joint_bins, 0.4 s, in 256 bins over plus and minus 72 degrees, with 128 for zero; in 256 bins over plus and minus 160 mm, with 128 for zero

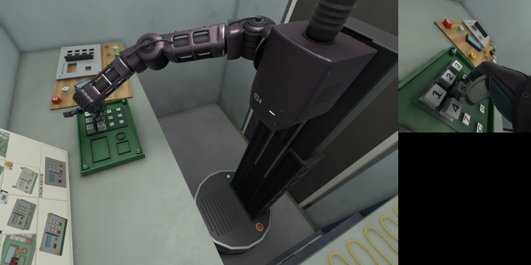R joints 78 32 -119 41 72 -71 113, 571 -408 892, -3 0 -100, -2 -100 0, 11, tips 13 22 104, 13 54 105, 6 38 52, -8 35 47, -18 35 43. Torso joints 755. Base. Camera 474 263 1501, -33 -55 -77, -90 43 7

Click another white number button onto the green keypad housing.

130 130 128 132 127 127 130 31 127 115 132 126 140 132 128 128 128 128 128 128 128 128 128 128 128 128 128
